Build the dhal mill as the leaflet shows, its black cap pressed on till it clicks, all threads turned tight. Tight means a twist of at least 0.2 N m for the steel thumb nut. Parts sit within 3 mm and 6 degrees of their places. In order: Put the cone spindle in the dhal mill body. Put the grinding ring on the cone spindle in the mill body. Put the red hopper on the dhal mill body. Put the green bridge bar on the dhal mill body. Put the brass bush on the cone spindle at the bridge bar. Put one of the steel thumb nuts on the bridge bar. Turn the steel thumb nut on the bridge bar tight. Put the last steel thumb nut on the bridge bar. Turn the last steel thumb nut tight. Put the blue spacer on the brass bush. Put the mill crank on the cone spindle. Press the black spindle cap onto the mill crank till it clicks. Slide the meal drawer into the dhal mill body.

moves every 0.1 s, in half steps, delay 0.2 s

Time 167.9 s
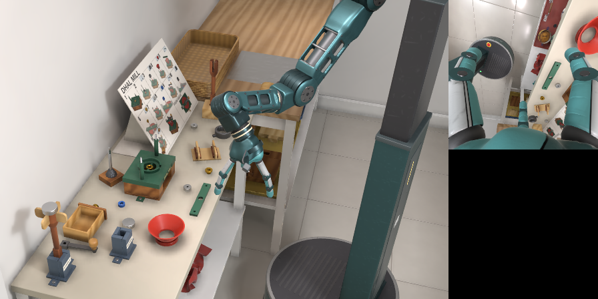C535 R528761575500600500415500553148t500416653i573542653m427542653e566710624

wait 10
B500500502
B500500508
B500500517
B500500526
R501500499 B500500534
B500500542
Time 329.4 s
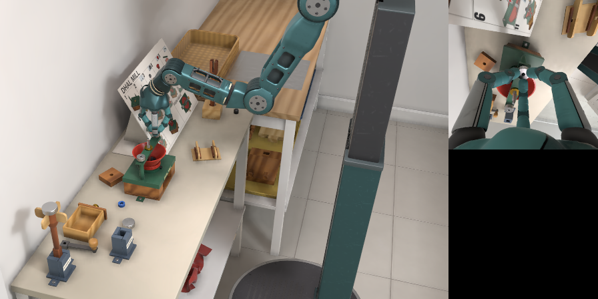C535 R459765645499600501586501449014t500484652i513508652m487507652e539719625

R499514501501626499500
R499514501501628499500
R499512501501628499500m498501502
R499512501501628499500
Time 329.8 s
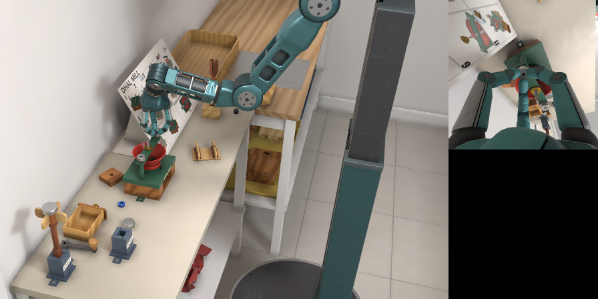C535 R459765645499600500518500402014t500484652i513508652m487507652e529715623

R499504501501596499500t500501501i500500502
R499492501503548497500
R499488501501484499500
R500490500501426499500
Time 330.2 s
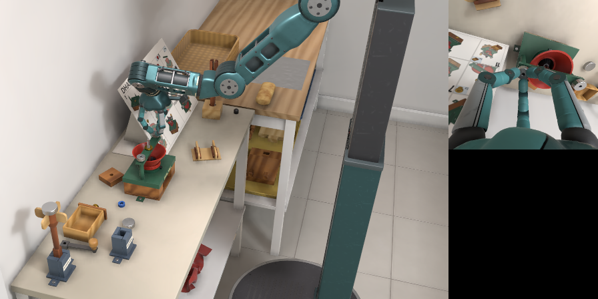C535 R459765645499600500447499415014t500485653i513508653m487508653e516706624

R504496499501390499500t500500499i500500499m501500499
R506496500501380499500
R504498502501376499500
R501500501500376500500t500499500
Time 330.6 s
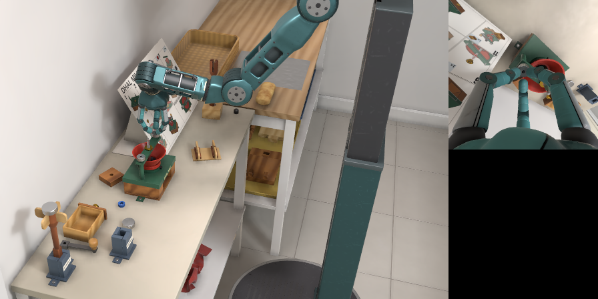C535 R458763645500600500499500400014t500485653i513508653m486508653e522711623

R499506501500376500500
R500510503500378500500
R500514503501408501500
R500516503500454503500
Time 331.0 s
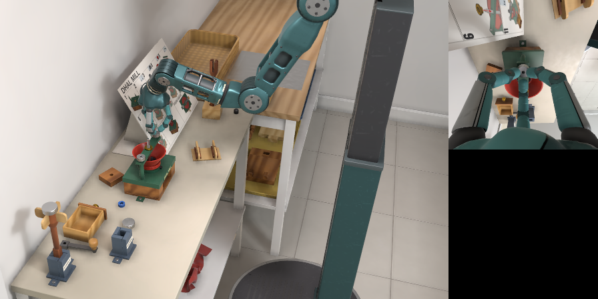C535 R459763645501600500569499428014t500485652i513508653m487508652e535718624

R501514501500518500500
R500514500499574499500
R500514500499608499500
R499514499500622500500m500500501
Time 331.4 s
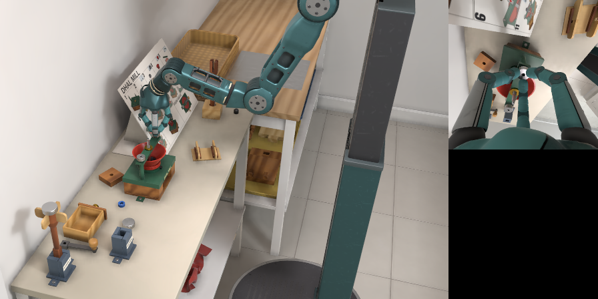C535 R459765645499600500590501456014t500484652i513507652m487508652e538719625

R499514499501628499500
R497514500501628499500
R499514501500628497500i500500501
R499512501500628497500
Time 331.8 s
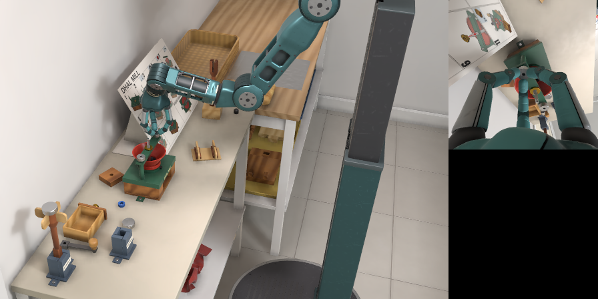C535 R459765645499600500520500402014t500484652i513508652m487507652e530715623

R499504501503602497500t500501500
R499492501503554497500
R499486501501492499500i500500501
R500488500501430499500
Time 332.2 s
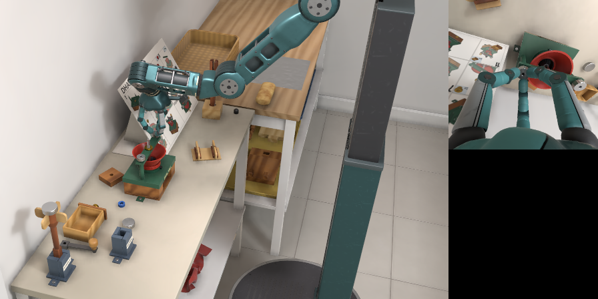C535 R459765645499600500447500415014t500485652i513508652m487507652e516706624

R504496499501392499500
R506498500501378499500t500499500i500500499
R503500500500376500500
R501500501500376500500
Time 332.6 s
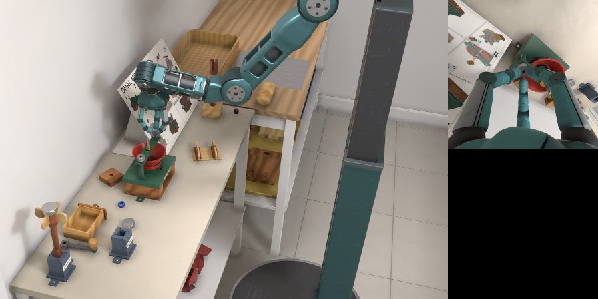C535 R459763645500600500496500400014t500485652i514508653m487508653e522710623

R500504503500378500500
R500510503501376501500
R500514503501402501500
R501514501501450501500
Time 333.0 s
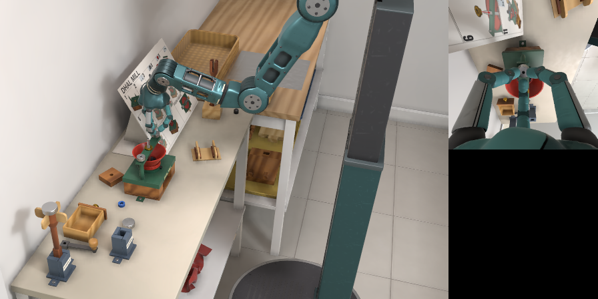C535 R459764645501600500575499434015t500484652i513508652m487508653e535717624

R501514501500510500500
R503516500499568499500
R503516500499606499500
R500514500500624497500i499500501
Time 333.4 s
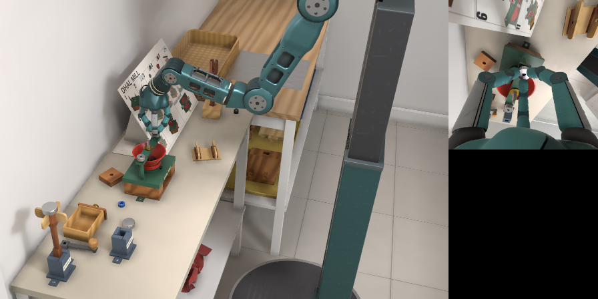C535 R459765645499600500588501452015t500484652i514508652m487508652e539719625

R500514500500626497500
R500514500501628499500
R500514500501628499500
R499512499501628499500
